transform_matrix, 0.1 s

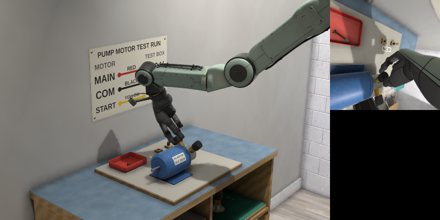R 616 -10 119, -68 18 -71, 36 -76 -54, 1, tips 4 42 149, 35 71 150, 8 54 83, -13 49 75. Base. Camera -63 1484 751, 42 -86 -30, -90 -44 0
matrix: 0.640 0.362 -0.677 0.616 0.622 -0.762 0.181 -0.010 -0.450 -0.537 -0.713 0.119; gripper: 0.001; thumb: 0.004 0.042 0.149; index: 0.035 0.071 0.150; middle: 0.008 0.054 0.083; ring: -0.013 0.049 0.075
base: 0.000 0.000 0.000

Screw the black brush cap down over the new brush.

matrix: 0.639 0.360 -0.680 0.616 0.622 -0.762 0.181 -0.010 -0.453 -0.539 -0.710 0.119; gripper: 0.000; thumb: 0.019 0.052 0.147; index: 0.028 0.060 0.145; ring: -0.013 0.049 0.074
